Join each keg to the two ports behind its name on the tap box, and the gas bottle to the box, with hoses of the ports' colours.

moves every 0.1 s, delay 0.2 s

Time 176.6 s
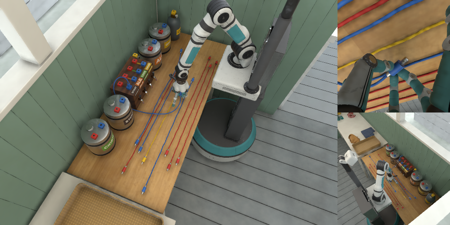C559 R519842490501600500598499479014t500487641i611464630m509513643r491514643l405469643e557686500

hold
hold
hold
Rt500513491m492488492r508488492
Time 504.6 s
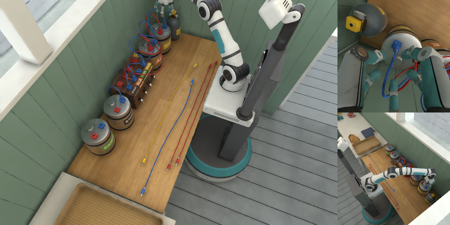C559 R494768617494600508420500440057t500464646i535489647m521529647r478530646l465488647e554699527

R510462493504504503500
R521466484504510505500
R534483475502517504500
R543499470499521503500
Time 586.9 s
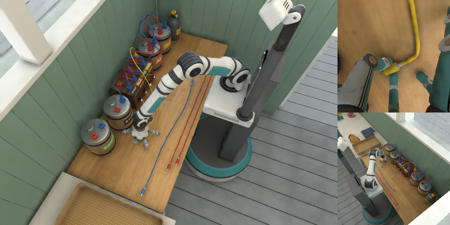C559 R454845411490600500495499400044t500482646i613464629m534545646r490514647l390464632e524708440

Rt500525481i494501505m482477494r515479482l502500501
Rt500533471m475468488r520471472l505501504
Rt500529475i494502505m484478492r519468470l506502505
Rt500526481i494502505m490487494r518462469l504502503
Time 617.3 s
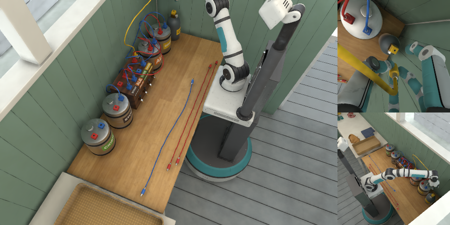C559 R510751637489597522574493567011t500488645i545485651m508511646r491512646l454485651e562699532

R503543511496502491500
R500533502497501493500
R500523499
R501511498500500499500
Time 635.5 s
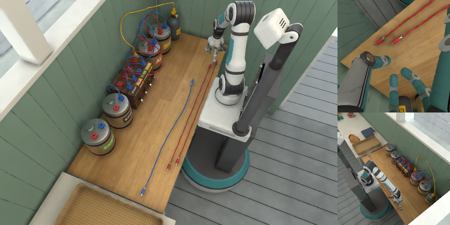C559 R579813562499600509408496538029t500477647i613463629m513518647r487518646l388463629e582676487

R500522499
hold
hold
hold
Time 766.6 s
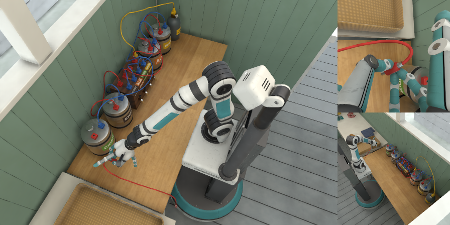C559 R428780355433572482474501597011t500486645i601467639m505512645r494512644l389464630e543668387

R479478528497514520500
R485486523498516515500
R487490522499518513500
R486491526500522515500
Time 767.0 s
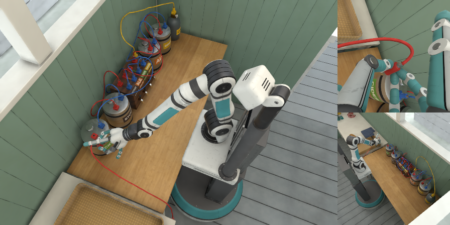C559 R416767368411544492491501600011t500486645i601467639m505512645r494512644l389464630e544668388

R483493531501526517500
R479507532502524515500
R474526529502519512500
R474538522502511508500
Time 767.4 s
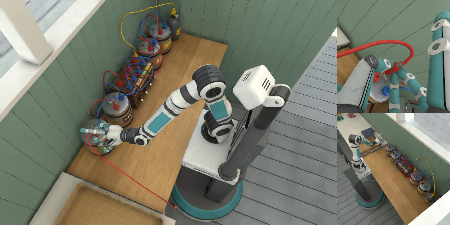C559 R407764382406522526527502596011t500486645i601467639m505512645r494512644l389464630e529672383

R478541514501505504500
R484534508
R489525505
R495514503
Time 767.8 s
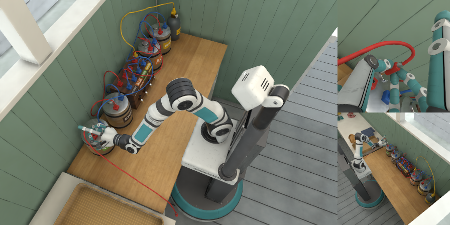C559 R398779389408515536537503593011t500486645i601467639m505512645r494512644l389464630e511682380

hold
R501500500
hold
hold
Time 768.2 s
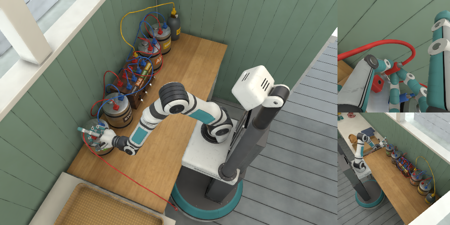C559 R396784390408515536537503593011t500486645i601467639m505512645r494512644l389464630e504687379

hold
hold
R502498501
hold
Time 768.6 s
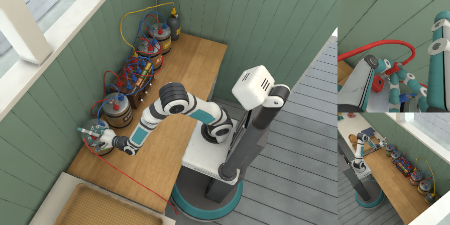C559 R396785390408515536537503593011t500486645i601467639m505512645r494512644l389464630e504687379

hold
hold
hold
hold
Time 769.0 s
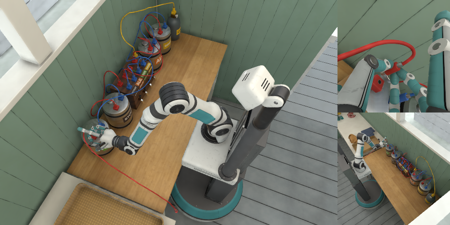C559 R396784390408515536537503593011t500486645i601467639m505512645r494512644l389464630e504687379

hold
hold
hold
hold
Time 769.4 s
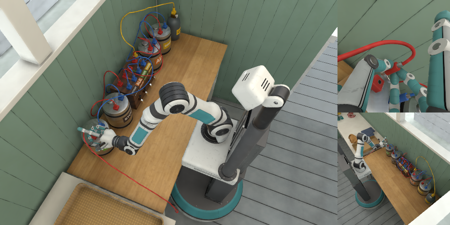C559 R396784390408515536537503593011t500486645i601467639m505512645r494512644l389464630e504687379

hold
hold
hold
hold
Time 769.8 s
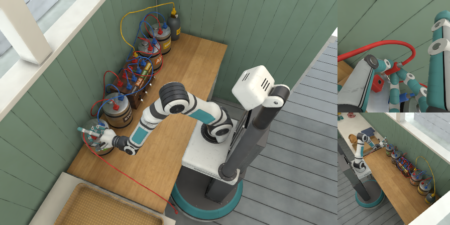C559 R396784390408515536537503593011t500486645i601467639m505512645r494512644l389464630e504687379

hold
hold
hold
hold
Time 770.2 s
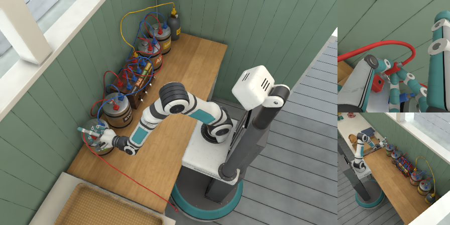C559 R396784390408515536537503593011t500486645i601467639m505512645r494512644l389464630e504687379

hold
hold
hold
hold
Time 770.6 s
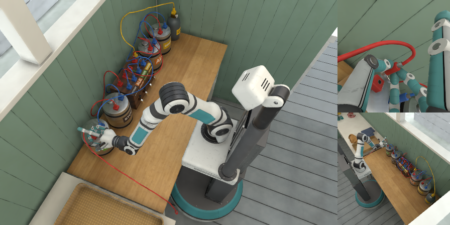C559 R396784390408515536537503593011t500486645i601467639m505512645r494512644l389464630e504687379

hold
hold
hold
hold
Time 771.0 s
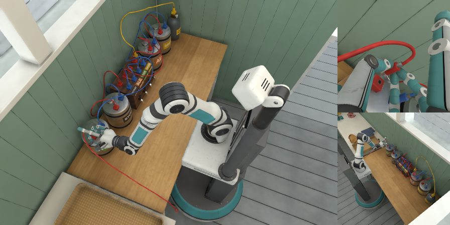C559 R396784390408515536537503593011t500486645i601467639m505512645r494512644l389464630e504687379

hold
hold
hold
hold
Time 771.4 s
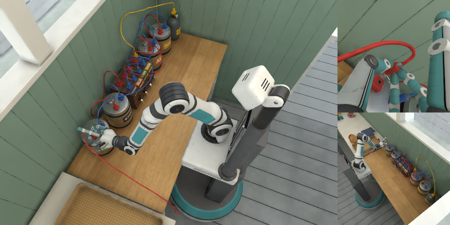C559 R396784390408515536537503593011t500486645i601467639m505512645r494512644l389464630e504687379

hold
hold
R505490499
R510479497
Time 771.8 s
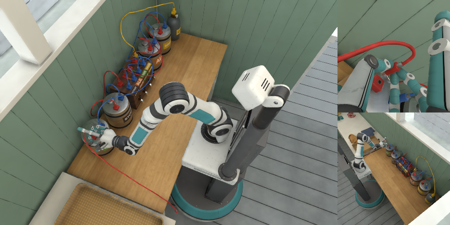C559 R396784390408515536537503593011t500486645i601467639m505512645r494512644l389464630e504687379

R518464494
R524454493500498499500
R530457491500492494500
R534468489501487488500
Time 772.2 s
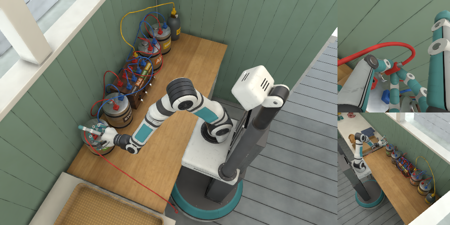C559 R401774388408515535536502593011t500486645i601467639m505512645r494512644l389464630e511681380

R534478490502483485500
R530486492501480485500
R525492495500480485500
R520496497500483487500
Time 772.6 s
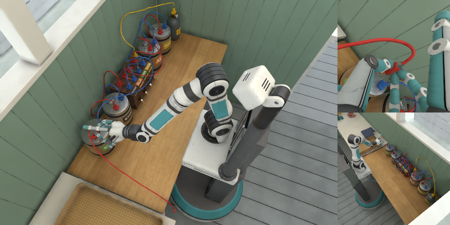C559 R414762383406530517516496599011t500486645i601467639m505512645r494512644l389464630e538669386

R519498499501487487500
R522499499501491484500
R530499500501494479500
R540502502502497474500
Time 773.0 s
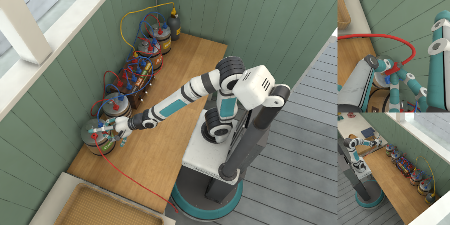C559 R423761381413549496493495600011t500486645i601467639m505512645r494512644l389464630e555667391

R548506506503499470500
R553516512504500468500
R556528518505499468500
R552541525504500472500
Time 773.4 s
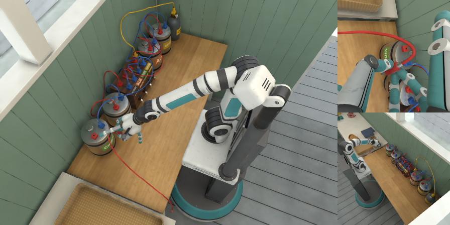C559 R444765383442582496487496599011t500486645i601467639m505512645r494512644l389464630e571667392

R544549529503502477500
R533556533502504481500
R523559536501506484500
R513561538500508486500
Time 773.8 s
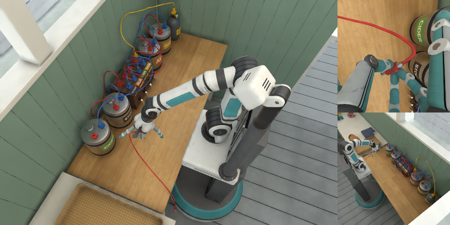C559 R463782392471596500486496599010t500486644i601467639m505512645r494511644l389464630e568667391

R505561538499508488500
R499559536499507489500
R496556532499507490500
R496553523499505492500
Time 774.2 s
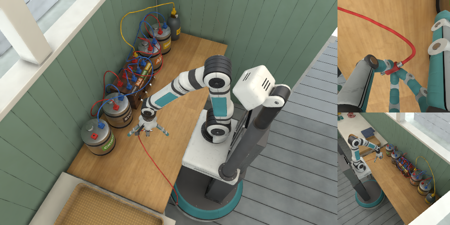C559 R468812410493600501497499600010t500486644i601467639m505512645r494511644l389464630e535670396

R499551512
R501545503500501500500
R502536500
R501527500
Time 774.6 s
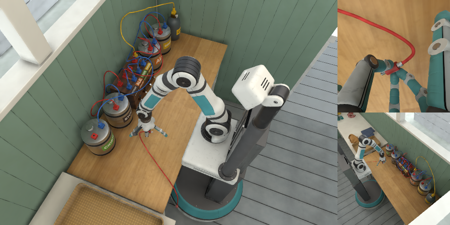C559 R467832416501600499502501600010t500486644i601467639m505512645r494511644l389464630e516678403

R501520500
R501512500
R501505500
hold
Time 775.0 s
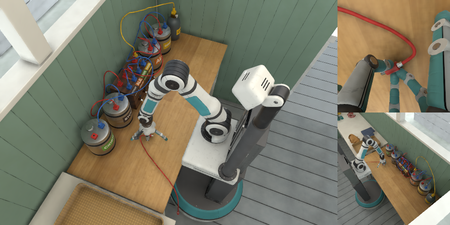C559 R467843416500600500502500600010t500486644i601467639m505512645r494511644l389464630e506686406

R501499501
hold
hold
hold
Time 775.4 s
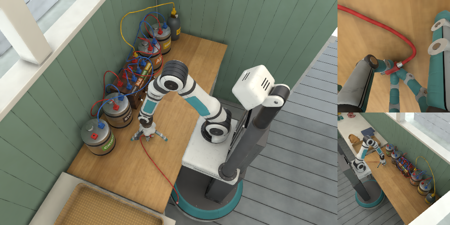C559 R467844416500600500502500600010t500486644i601467639m505512645r494511644l389464630e505687406

hold
Rt500528478m487477481r512479483
Rt500513492m495489493r504490494
Rt500499500m501500500r499500500
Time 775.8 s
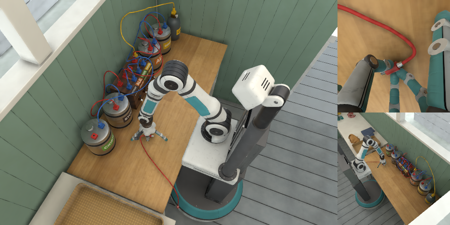C559 R467844416500600500502500600010t500486644i601467639m505512645r494512644l389464630e505687406

Rm502500500r498500500
Rm502500500r498500500
Rt500500499m501500499r498500499
Rt500498500m501502500r498502500
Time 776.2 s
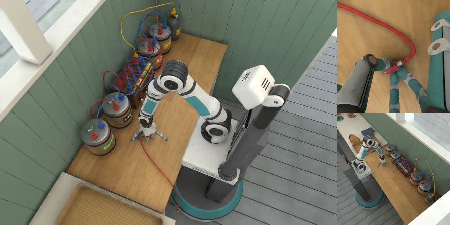C559 R467844416500600500502500600014t500484645i601467639m508513646r492513645l389464630e505687406

Rt500493500i503499498m504506500r495506500
Rt500486501i506498495m508509501r492510501l499500500
Rt500485502i505499496m510511501r491511502
Rt500486502i504499497m509511501r491511502l499500500
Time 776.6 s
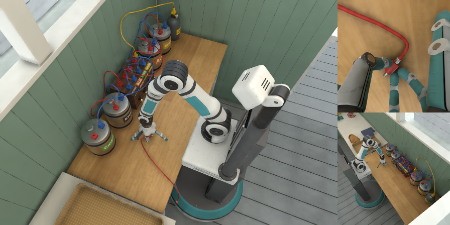C559 R467844416500600500502500600026t500478645i603466638m511517645r489518645l388463629e505687406

Rt500487501i504499497m508511501r491511501
Rt500488500i509497492m508511500r492510500
Rt500488500m508510500r492510500
Rt500489500i504499496m508510500r493510500
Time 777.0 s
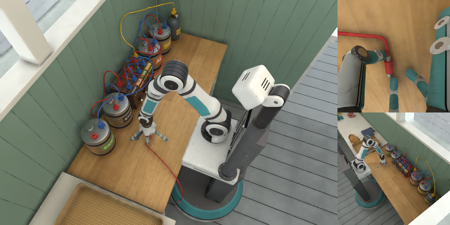C559 R467844416500600500502500600059t500460646i607465634m521530647r478530646l387463629e505687406

Rt500489500i503499497m507510500r493510500
Rt500491500i503499497m506509500r494508500
Rt500495500
hold
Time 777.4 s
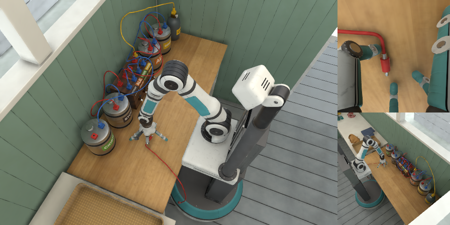C559 R467844416500600500502500600087t500447646i610465632m530541646r470541646l387463629e505687406

hold
Ri503499497r499501500
hold
hold
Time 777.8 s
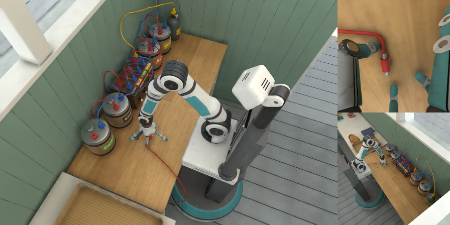C559 R467844416500600500502500600092t500445646i611464631m532544646r468544646l387463629e505687406

hold
hold
R501490500
R501478500
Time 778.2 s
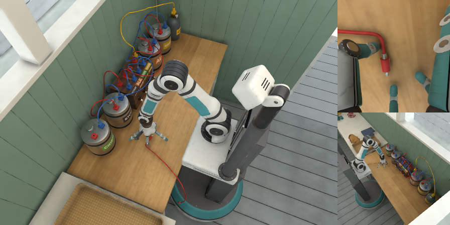C559 R467844416500600500502500600093t500445646i612464630m532544646r468544646l387463629e505687406

R502460500500499500500
R505446499500495500500
R513440496501483501500
R521441493501470501500
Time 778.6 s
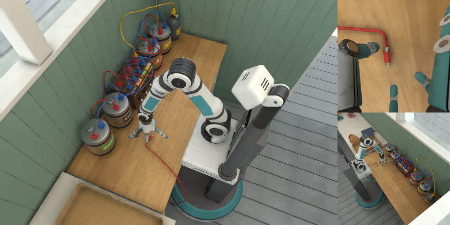C559 R467832416500600500501500600093t500445646i612464630m532544646r468544646l387463629e512681404

R522445492501463501500
R519450492500460500500
R516455494500459499500
R513458495501459499500
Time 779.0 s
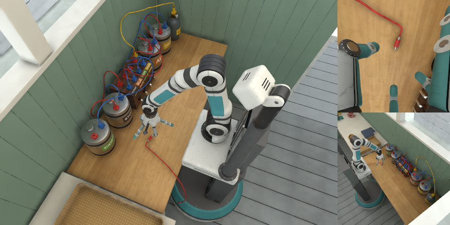C559 R474808412497600501459498591093t500445646i612464630m532544646r468544646l387463629e538669397

R510462496501460500500
R507465497501460499500
R505469498501460499500
R502472498501460499500
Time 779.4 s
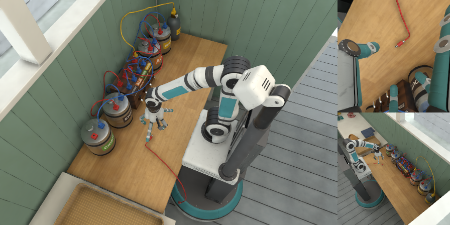C559 R480790410497600501415497552093t500445646i612464630m532544646r468544646l387463629e559667391

R501475499500460499500
R499478500500459500500
R497481501501459500500
R495483501501460500500
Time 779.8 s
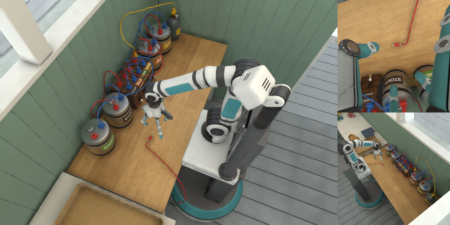C559 R480779409498600500400498495093t500445646i612464630m532544646r468544646l387463629e568667389

R494485501501460500500
R494487501501460500500
R493489502502460500500
R493491502502460500500
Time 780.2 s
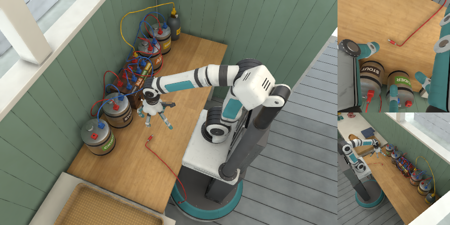C559 R478771409497600500425498434093t500445646i612464630m532544646r468544646l387463629e570667389

R492492502501460501500
R492493502501460501500
R492493502502460501500
R493494502502460501500
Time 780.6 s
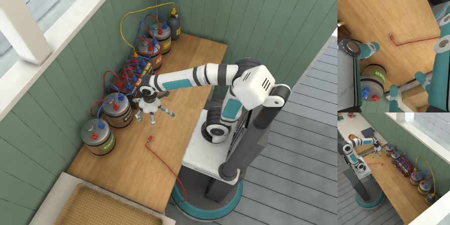C559 R474768410496600501474500403093t500445646i612464630m532544646r468544646l387463629e569667389

R493495502502460501500
R493495502503460501500
R494496502503463501500
R495496502502468500500
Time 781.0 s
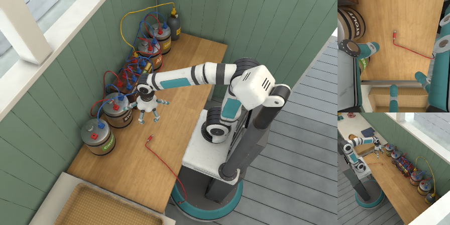C559 R470766410494600502533503406093t500445646i612464630m532544646r468544646l387463629e567667390

R497497502501480500500
hold
R501500501500499501500
hold
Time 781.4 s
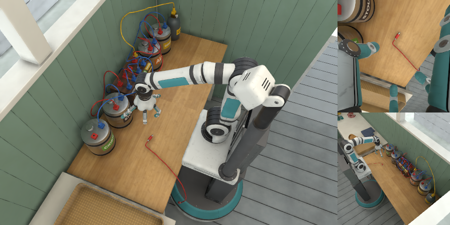C559 R469765411494600502560505420093t500445646i612464630m532544646r468544646l387463629e566667390

R501499501500500500500
hold
B500499500
B500492500
